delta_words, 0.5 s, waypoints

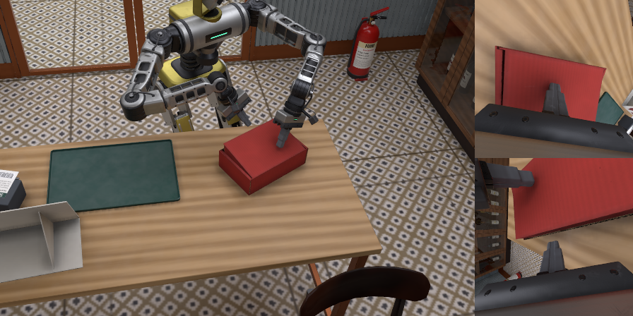R 102 1260 1417, 54 84 -1, -71 45 -55, 0. L 219 1270 1321, -25 90 -36, -73 -42 -53, 0. Base. Camera 1377, 4 71 70, 100 -5 0

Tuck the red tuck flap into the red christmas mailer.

R left 1 away 1 tipaway 0 L right 1 down 13 tipaway 0 B500500500
